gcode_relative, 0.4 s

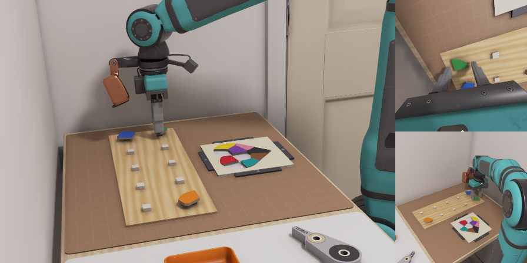R 362 -385 36, 0 0 -100, 40 91 0, 48. Camera 895 640 457, -49 -79 -36, -84 54 -5

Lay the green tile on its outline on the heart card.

G91 G1 X0.2 Y0.3 Z-4.5 A-0.2 B0.5 C0.0 S32.9
